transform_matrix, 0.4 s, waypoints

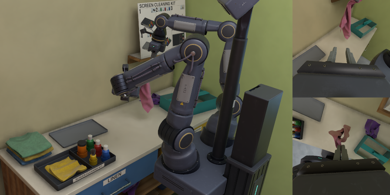R 467 -87 347, 15 7 -99, 41 -91 0, 2. L 371 159 277, 49 -69 -53, -82 -57 0, 30. Base. Camera -549 1070 854, 61 -68 -41, -72 -69 7
right matrix: 0.897 0.413 0.154 0.467 0.408 -0.911 0.068 -0.087 0.169 0.002 -0.986 0.347; gripper: 0.002
left matrix: 0.304 -0.819 0.487 0.371 -0.434 -0.574 -0.694 0.159 0.848 0.000 -0.530 0.277; gripper: 0.030
base: 0.000 0.000 0.000

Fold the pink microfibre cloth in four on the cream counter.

right matrix: 0.923 0.351 0.157 0.457 0.346 -0.936 0.059 -0.072 0.168 0.000 -0.986 0.409; gripper: 0.000
